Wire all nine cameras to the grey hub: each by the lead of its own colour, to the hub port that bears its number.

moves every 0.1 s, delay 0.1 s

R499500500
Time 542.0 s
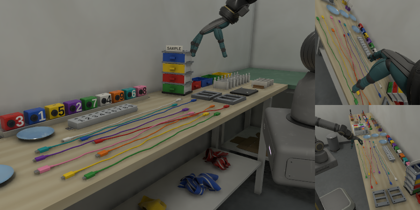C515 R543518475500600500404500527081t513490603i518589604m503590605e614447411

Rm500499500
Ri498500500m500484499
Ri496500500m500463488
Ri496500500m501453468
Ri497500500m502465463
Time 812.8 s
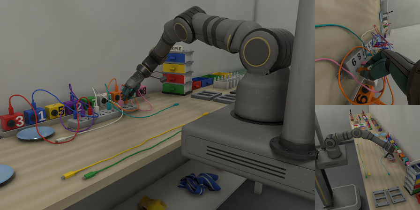C515 R470567526460586530442501419004t513527604i513551606m506537553e527496467

R498501503498503501500t503522491i504478490
R498502504498504501500i504478490
R499502503498504501500t503523491i504477490
R502502499499504501500
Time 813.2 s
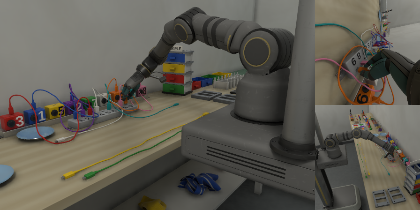C515 R470567526460587530440500420003t513528604i513550606m506537553e527497467

R506503496499504501500
R506503496499504501500
R504503498498503501500
R499503503498502501500
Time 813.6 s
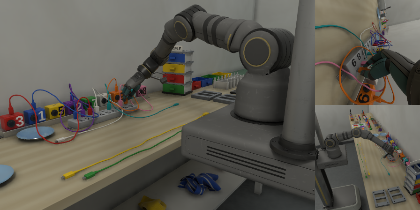C515 R470567525460587530437498423003t513529604i515551606m506537553e527494466

R495503506498502501500
R494503506499502501500
R497504504499502501500
R502504500499502501500t505521491
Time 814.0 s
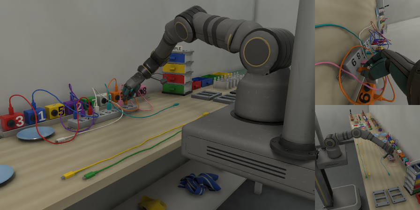C515 R470568526460587529435496424003t512529604i515551606m506537553e528496467

R507505496
R507505496499501501500
R504505498499501501500
R499505502499501501500
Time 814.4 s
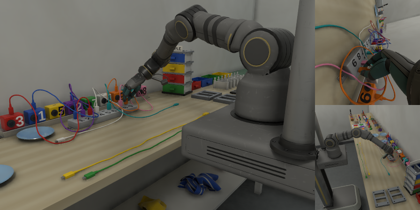C515 R471568526459587529434494425003t513529604i515551606m506537553e528494467

R495505506499501501500
R495505505498501501500
hold
R501505500
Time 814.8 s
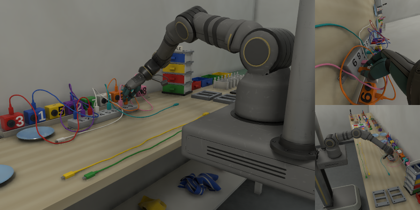C515 R470568526458586529433493426003t513529604i515551606m506537553e528496467

R503505499499501500500t506521491i503476489
hold
R501504500
R500504501500501500500
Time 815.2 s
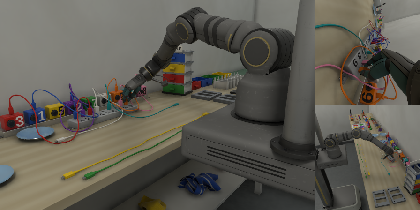C515 R470569526458587528433491426003t513529604i513551606m506537553e528496468

hold
hold
hold
R499504501
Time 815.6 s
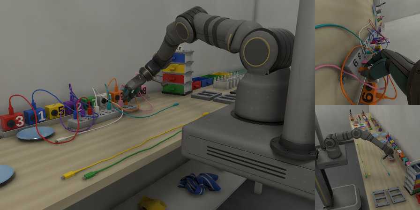C515 R470569526458586528432491427003t513529604i513551606m506537553e528496467

R499505502499501500500
hold
R499505502499501501500
R500505500
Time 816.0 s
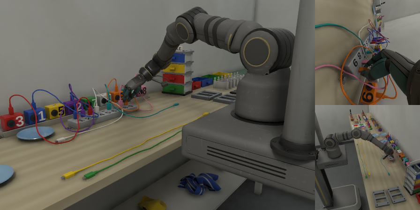C515 R470569526458586528432491427003t513529604i513551606m506537553e528496468

R501506499
hold
R500506500499501500500
hold
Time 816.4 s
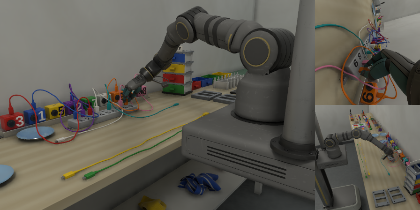C515 R470569526457586528432490427003t512529604i513551606m506537553e528496468

R499506501t508522491i505477490
R499507501499500500500
hold
hold
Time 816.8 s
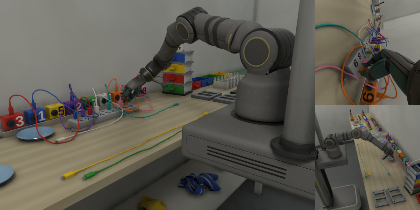C515 R470569526457586528432489428003t512529604i513551606m506537553e528496468

R500507501499501500500
hold
hold
hold
R500503501500500500500t504511496i502488496
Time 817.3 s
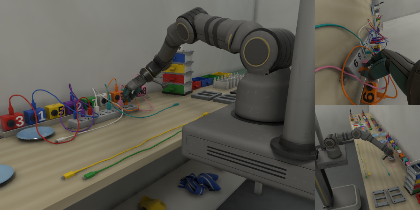C515 R470569526457586527431489428003t512529604i513551606m506537553e529496468

R500500501t500499500i500499500
R500499500i500501500
R501497500t501499500i500501500
R503492498t501498500i500502500
R507485496t501497500i500502500
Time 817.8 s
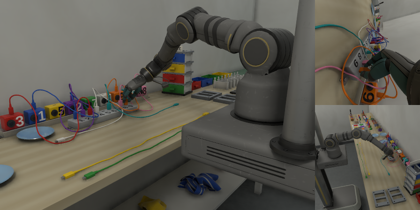C515 R470569526457586527432489428006t512527604i513553606m506537553e529496468

R514471491t500496500i500504499m500500503
R521458487i500502499m500499504
R526448484m500499506
R527446482m500500505
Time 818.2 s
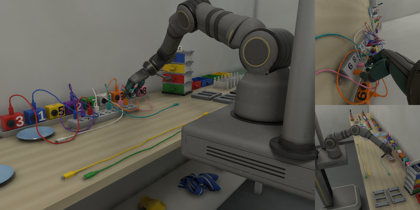C515 R475560523457586528431489428011t512523604i513556605m506537556e529488465

R524453485m500500502
R518464488m500500502
R511478493
Rm499500502
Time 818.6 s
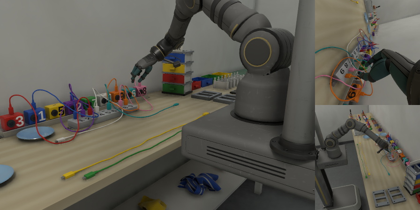C515 R482546519457586528431489428011t512523604i513557605m506536560e532474459

Rm499500502
hold
hold
R504499500498508501500
R507498499496517502500
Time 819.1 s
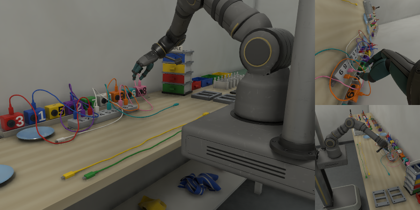C515 R483545518457586527431489428011t512523604i513557605m505536562e533472457

R511497499494527504500
R513496499492532505500
R514496499491536505500
R515496499491537505500e509477476
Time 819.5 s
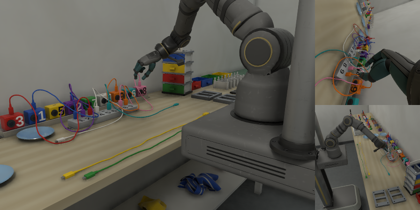C515 R485544518461586532418483446011t512523604i513557605m505536562e535467454

R515496499491538505500
R515496499491538505500
R515496499491538505500
R515497499491538505500
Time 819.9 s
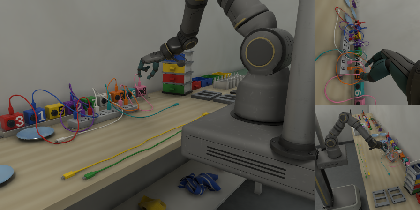C515 R490543518470588538405474484011t512523604i513557605m505536562e538460446

R515497500491537505500
R514497500490537505500
R514496500490537505500
R514496500491538505500
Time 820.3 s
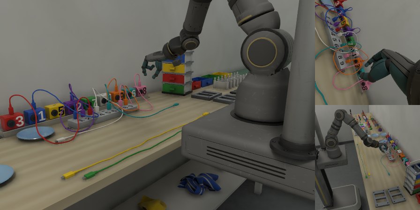C515 R495542518481590539408469525011t512523604i513557605m505536562e542455439

R515496500491538505500
R515497500491538505500
R515498500490538505500
R515498499490538505500
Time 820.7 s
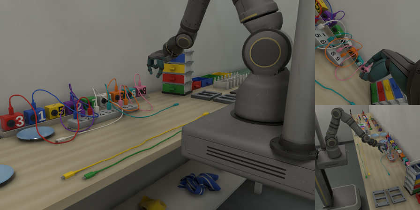C515 R499540519491593536428469561011t512523604i513557605m505536562e544452433

R515497499490538505500
R514496500490538505500
R513494501491538505500
R513493502492538505500
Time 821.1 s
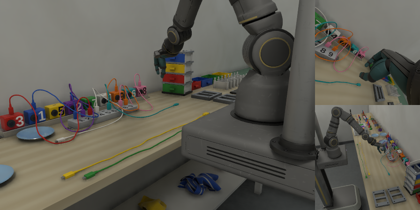C515 R505540518499596527460475588011t512523604i513557605m505536562e537453425

R513493502492538505500e460527474
R513493502492538505500
R514495502492538505500
R514496502492538505500
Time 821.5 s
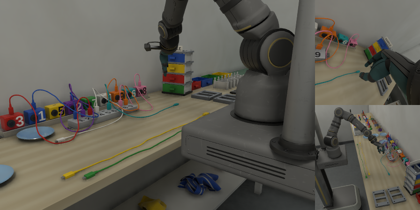C515 R510538518503599516504484599011t512523604i513557605m505536562e523462416

R515496502492538505500
R515496502492537505500
R515496502492535504500
R513498501492530503500
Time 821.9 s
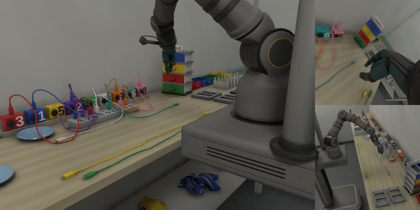C515 R514537518502600508539492592011t512523604i513557605m505536562e517468416

R510500503495518500500
R506502505498504496500
R504506510500489491500
R502509513501479486500
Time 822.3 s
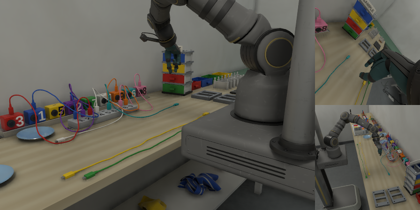C515 R517537519502600501560498580011t512523604i513557605m505536562e514472420

R502512516502473482500
R502512517502470481500
R502513518503468480500
R502513517503468480500
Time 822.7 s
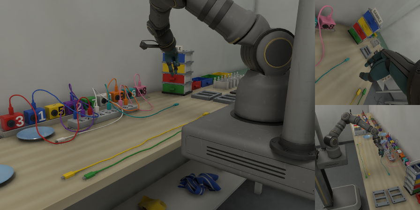C515 R518540523518598505538489592011t512523604i513557605m505536562e513474421

R502514517503468480500
R502514517503468480500
R503514517503468480500
R503515516503468480500
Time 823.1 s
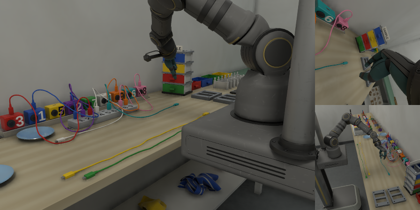C515 R519544529535592517502482598011t512523604i513557605m505536562e512475423

R503515516502469480500
R503516515502469480500
R503516515502468480500
R503517513503468480500
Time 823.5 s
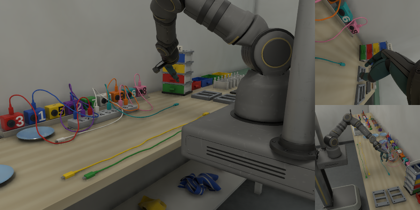C515 R520548534546583533465483592011t512523604i513557605m505536562e512476426

R504519512503468481500
R503521511502469481500
R503527510502473483500
R503534509501478486500
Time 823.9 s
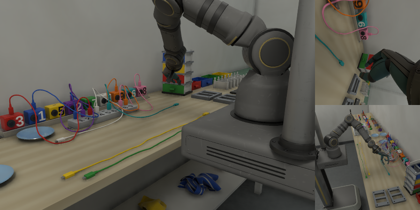C515 R521554539548571551434491574011t512523604i513557605m505536562e512479431

R502539507501485491500
R502540504
R502534502
R501525501
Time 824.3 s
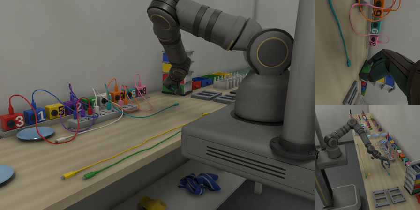C515 R522564542545565561420500560011t512523604i513557605m505536562e509488436

R500515501
hold
hold
hold
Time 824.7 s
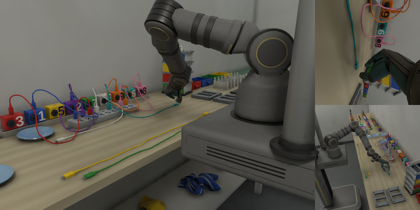C515 R522571542545564562419500559011t512523604i513557605m505536562e507494437

hold
hold
Re506489507
Re513478514
Re520469521
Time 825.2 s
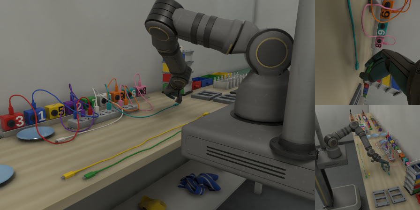C515 R522571542545564562419500559011t512523604i513557605m505536562e507493437

Re525466524
Re529467526
Re532469526
Re535472527
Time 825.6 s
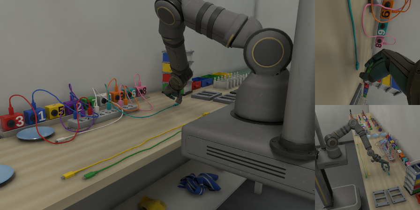C515 R522571542545564562419500559011t512523604i513557605m505536562e516481446

Re537475527
Re539478527
Re535483523
hold
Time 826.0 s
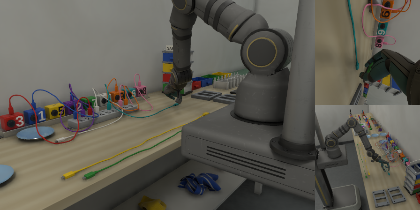C515 R522571542545564562419500559011t512523604i513557605m505536562e524476452

hold
R500499500
hold
hold
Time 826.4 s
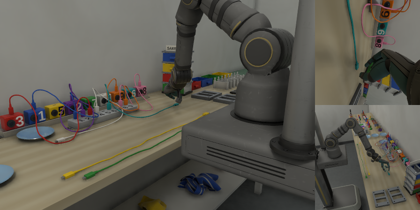C515 R522571542545564562419500559011t512523604i513557605m505536562e530473456

R500503503t500501500i500499500
R498506505t500502500i500497500
R497511509t500500501i500499500
R496514511t500503500i500496499
R497516510t500499500i500501500
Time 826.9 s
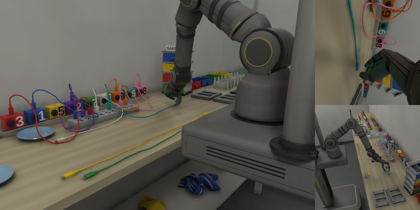C515 R522572543545564562419500559010t513524604i513555605m505536562e530475457

R498516508t500499500i500501500
R499513506
R500509503
R500505502
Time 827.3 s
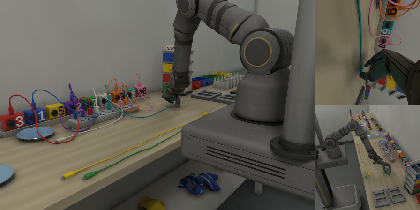C515 R521577546545564562419500559010t512523604i513556605m505536562e528480459

hold
hold
hold
Rt501505500i500496500
R501501501
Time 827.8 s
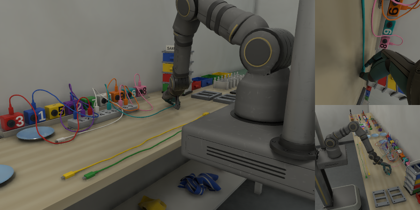C515 R521578546545564562419500559010t512523604i513555605m505536562e528481460

Rt501505500i500496500
Rt501505500i501495500
R501499501t501505500i501495500
R501495500500501500500t501505500i501494500
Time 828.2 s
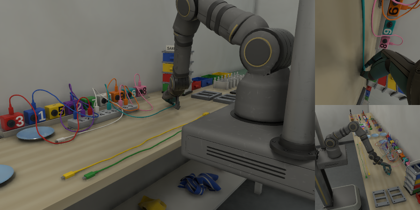C515 R521578546545564562419500559004t512527605i513552606m505536562e528481460

R501485500499503503500t500502499i500496499
R500473499499506508500t501506497i501493497m500500499
R499460497499511516500m500500497
R498451495498515523500t501506498i501496498
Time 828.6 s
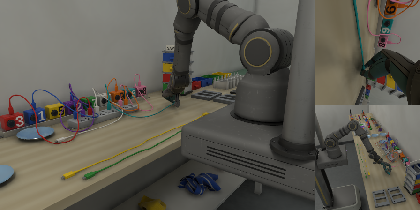C515 R521575546545566561421498561002t512528605i513550606m505536562e529478459

R497447492497519529500m500500497
R495445491497521533500m500500497
R494446489497523535500t500505499
R492447489496523536500
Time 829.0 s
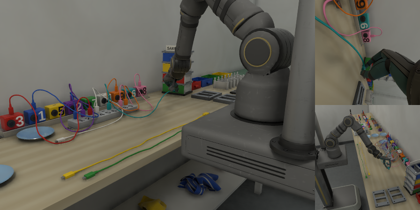C515 R520560544535578552436480574002t513529604i513551605m505536558e535467453

R487451490496523535500
R481455493496523535500e514481478
R473462498496523534500
R466470503495523534500
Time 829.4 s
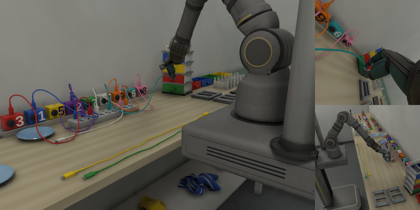C515 R516545540515590542467464587002t512529604i513551605m505536557e541458445

R459480508495522534500
R455488512495522534500t501506498i500495499m500501499
R453496514495521533500t502507498i501493498m500501498
R453501516495521532500t502508498i501492498
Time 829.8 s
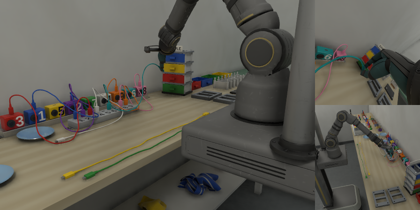C515 R504537542491593537503463593002t512529604i513551605m505537557e540458444

R454507518495521532500t501509497i501491497m500500498
R456513520495522531500t501510497i501490497m500500498
R459520521495522531500t501511497
R463526522495521529500m500500498
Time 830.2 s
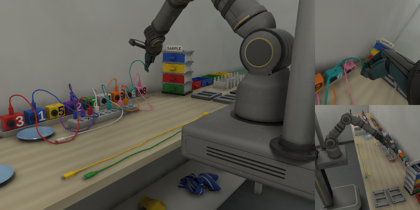C515 R489538547468588536534475590002t513529604i513550605m505537554e534465449

R467531522496519527500
R470534521497516523500
R474533520498512517500
R478529517498507511500
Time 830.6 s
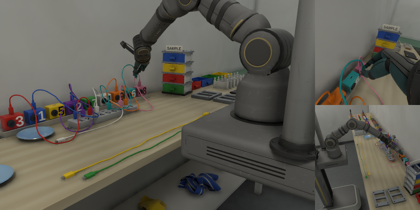C515 R477547554452578541558493581002t512530604i513550605m505537553e528477457

R484522513
R489515509t501508497i501491497
R495508506t501505498i501494498
R497504503t501504499i501495499m500500502
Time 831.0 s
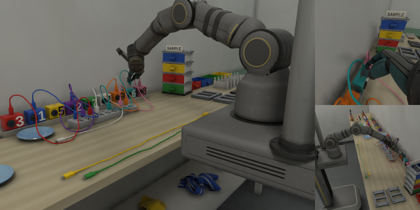C515 R471555558448574543563500578002t512530604i513550605m505537552e525488462

Ri501496499
Rm500500503
hold
hold
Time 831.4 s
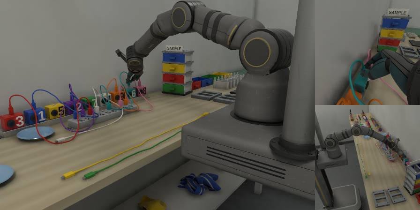C515 R470556559448574543563500578003t513529605i513551606m505537555e525490462

hold
R500501500500502501500t501506498i500494498
R499502500499504502500
R499502500499505502500
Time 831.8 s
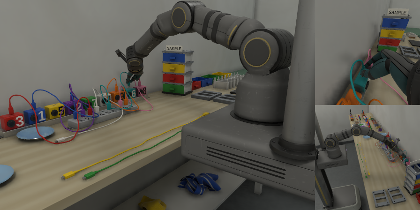C515 R470556559448573543564500577002t513529604i513551605m505537556e525490462

R498502500499505502500
R499502500
R499503500
R500503500
